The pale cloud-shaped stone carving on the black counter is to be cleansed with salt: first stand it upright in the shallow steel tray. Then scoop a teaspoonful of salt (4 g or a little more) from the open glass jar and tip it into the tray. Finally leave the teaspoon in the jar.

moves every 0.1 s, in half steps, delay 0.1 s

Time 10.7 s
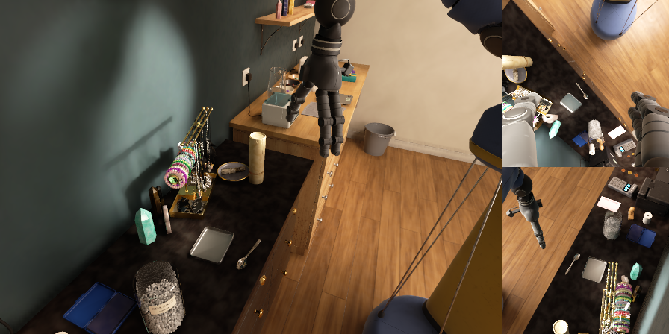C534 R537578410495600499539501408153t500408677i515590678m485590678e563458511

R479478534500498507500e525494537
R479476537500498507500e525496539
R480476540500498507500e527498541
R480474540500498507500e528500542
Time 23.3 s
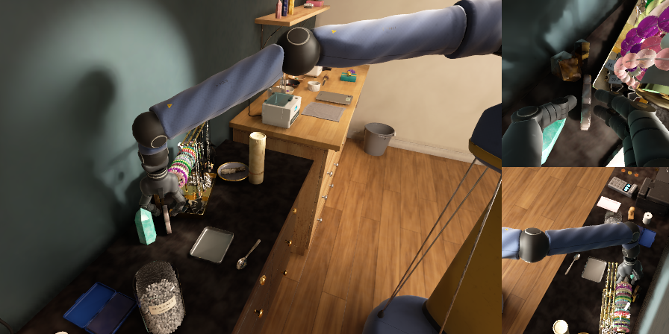C534 R431669431493598520594500535030t500473676i515525678m485525678e533542451

R504496501
hold
Rt500503500i500496500m500496500
Rt500504500i500495500m500495500
hold
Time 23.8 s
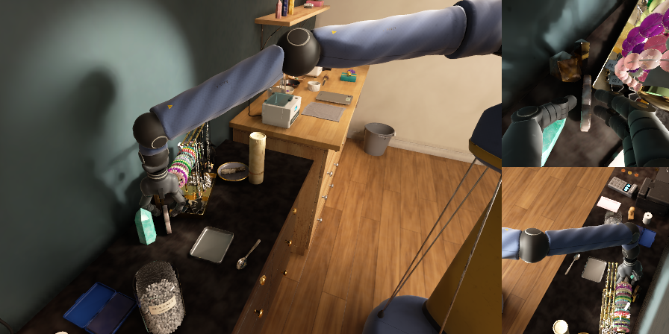C534 R431669432493598520594500535029t500474676i515525678m485525678e533542451

Rt500504500i500495500m500495500
Rt500504500i500495500m500495500
Ri500495500m500495500
Rt500504501i500495500m500495500
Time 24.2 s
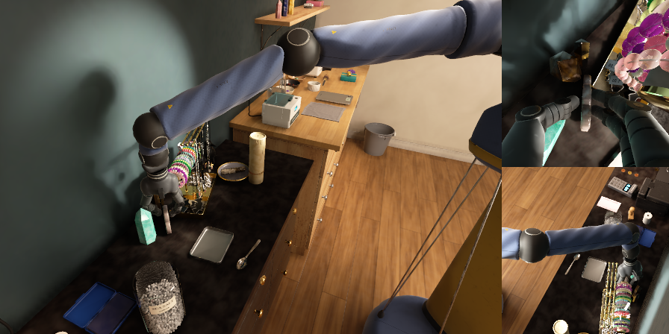C534 R431669432493598520594500535018t500479676i515519678m485519678e533542451

Rt500504501i500495500m500495500
Rt500499500i500498500m500499500
Rt500508496i500494497m500493497
Rt500517492i500487494m500487494
Rt500524489i500483492m500482492
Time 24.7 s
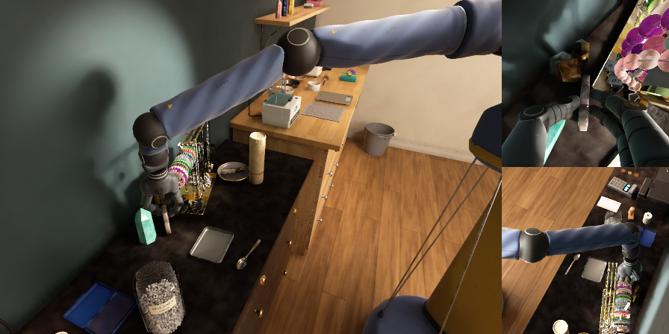C534 R431669432493598520594500535012t500481677i515515678m485515678e533542451

hold
Ri500483493
hold
hold
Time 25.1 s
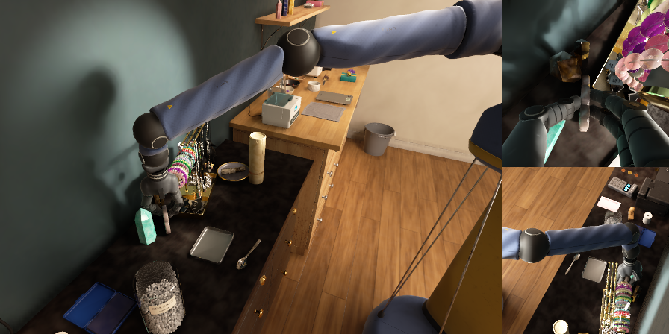C534 R431669432493598520594500535009t500483676i515514678m485515678e533542451

hold
hold
R508492499
R510490500
R509490502
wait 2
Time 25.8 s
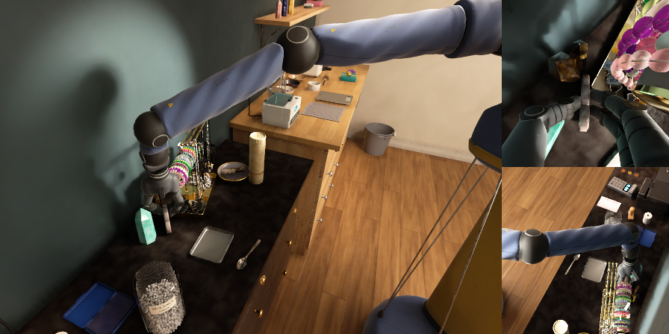C534 R432669432493598520594500535009t500483676i515514678m485515678e533541452

hold
R507490498
R508482496
R510470493500504500500
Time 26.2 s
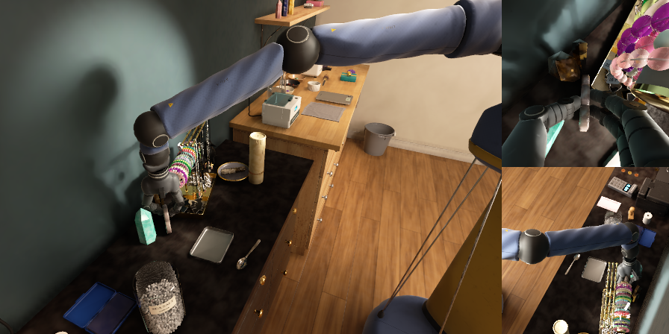C534 R432668431493598520594500535009t500483676i515514678m485515678e533541453

R520460487500508500500
R534454478500514500500
R551454473500520500500
R567464465498526499500
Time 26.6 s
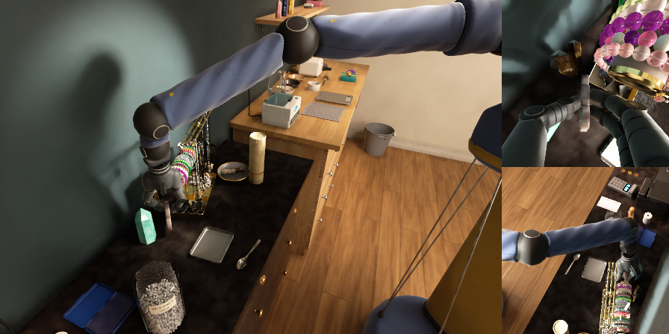C534 R435661429493598520596500529009t500483676i515514678m485515678e532534457

R578472461498530499500e498482516
R583486457500532497500e500482503
R586496457500532497500e498488499
R587506458501530498500
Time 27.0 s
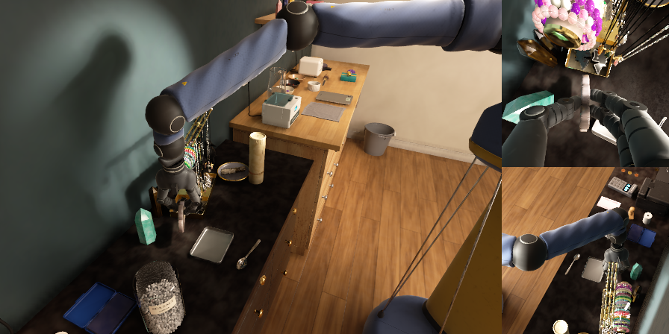C534 R451656421497598521600501508009t500483676i515514678m485515678e532528465

R588510461500530497500e500494497
R582516465500530497500e499500492
R573516467498528499500e499502494
R559518475498524499500e499502492
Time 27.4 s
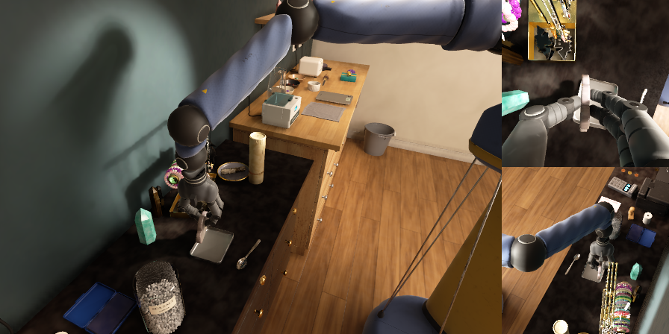C534 R469659412502598521599501485009t500483676i515514678m485515678e533525467

R543514483498518499500e500506487
R527510488500510497500e498514489
R515504494
R510502497500502500500
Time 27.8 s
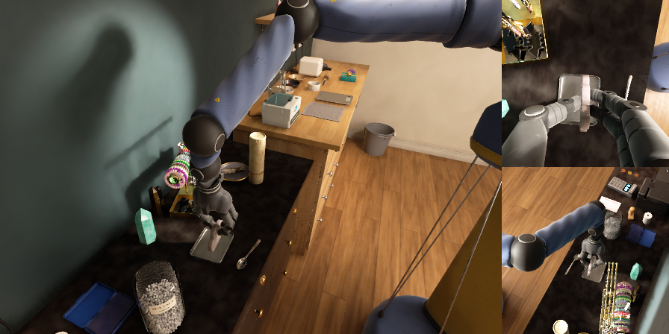C534 R479662408505598520596500472009t500483676i515514678m485515678e533525467

hold
hold
hold
hold
hold
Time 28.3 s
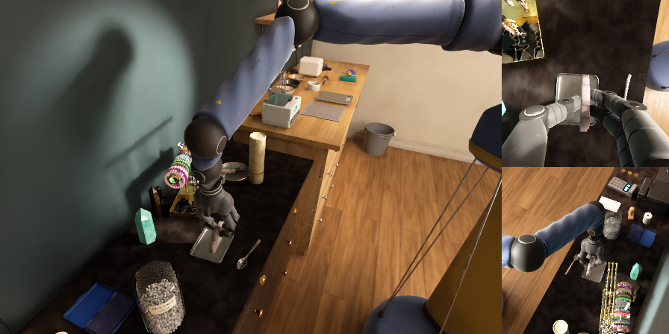C534 R480663408506598520596500471009t500483676i515514678m485515678e533525467

R501496498
R498498499
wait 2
R504494498
hold
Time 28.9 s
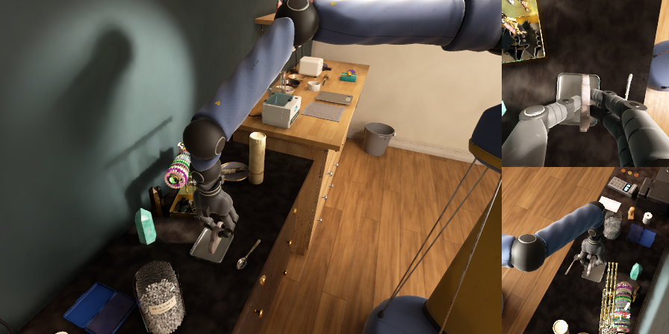C534 R479664408506598520596500471009t500483676i515514678m485515678e533526467

R504496498500502500500
R507500498500504500500
R508504496500504500500
R505506496
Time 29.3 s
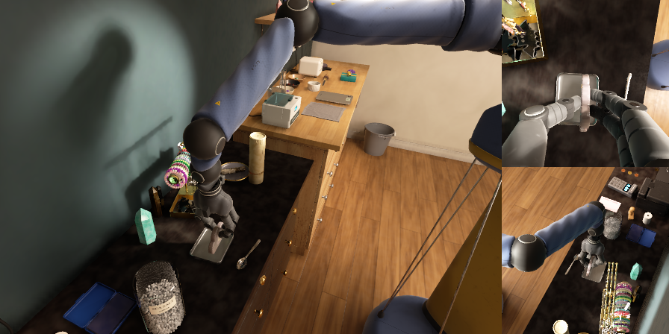C534 R479664408506598520595500470009t500483676i515514678m485515678e533526467

R504506498
R504506498
R504508498
R504508498
